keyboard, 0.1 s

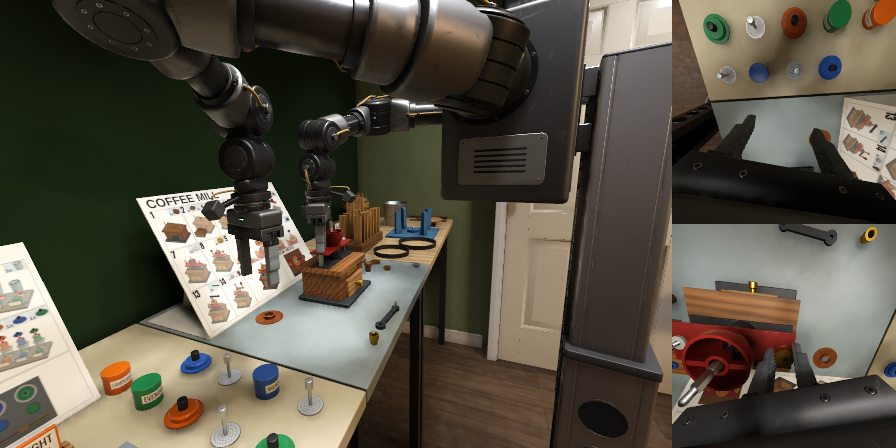R -49 217 794, 0 100 0, -11 0 -99, 23. L -152 195 541, 0 100 0, -74 0 67, 76. Base. Camera 1227, -1 19 98, 100 4 0

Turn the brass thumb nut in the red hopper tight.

R> z15
